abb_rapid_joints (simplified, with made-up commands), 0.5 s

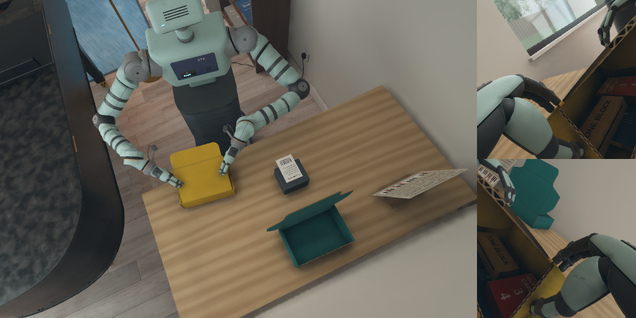R joints 26 56 -19 109 90 -48 11, 515 -196 116, 14 45 -88, 79 49 37, 52, tips 13 8 105, 18 73 106, 4 72 105. L joints 56 48 -59 114 39 -47 76, 509 15 115, 16 -43 -89, -82 44 -37, 55, tips 14 -5 104, 17 -73 105, 3 -72 105. Torso joints 222. Base. Camera 987 101 1250, -40 -1 -92, 21 97 -11
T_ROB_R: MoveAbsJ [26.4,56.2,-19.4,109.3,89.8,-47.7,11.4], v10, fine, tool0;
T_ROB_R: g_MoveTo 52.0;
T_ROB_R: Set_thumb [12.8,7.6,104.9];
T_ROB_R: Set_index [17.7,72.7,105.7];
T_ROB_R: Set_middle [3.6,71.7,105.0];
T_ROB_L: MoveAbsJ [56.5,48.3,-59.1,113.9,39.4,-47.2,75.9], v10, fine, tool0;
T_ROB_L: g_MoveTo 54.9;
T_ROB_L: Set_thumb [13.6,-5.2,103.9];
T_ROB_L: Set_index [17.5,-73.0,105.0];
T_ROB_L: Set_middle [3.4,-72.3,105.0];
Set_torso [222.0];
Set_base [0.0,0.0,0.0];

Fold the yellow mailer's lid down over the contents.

T_ROB_R: MoveAbsJ [29.1,56.8,-20.9,104.4,103.8,-54.9,-11.5], v40, fine, tool0;
T_ROB_R: g_MoveTo 49.2;
T_ROB_R: Set_thumb [12.9,7.9,104.8];
T_ROB_R: Set_index [17.8,71.5,105.2];
T_ROB_R: Set_middle [3.6,71.0,105.1];
T_ROB_L: MoveAbsJ [65.6,53.3,-70.1,111.0,48.4,-34.2,54.7], v100, fine, tool0;
T_ROB_L: g_MoveTo 52.4;
T_ROB_L: Set_thumb [13.4,-6.4,104.8];
T_ROB_L: Set_index [17.4,-72.0,104.4];
T_ROB_L: Set_middle [3.4,-71.5,105.0];
Set_base [0.0,0.1,0.0];
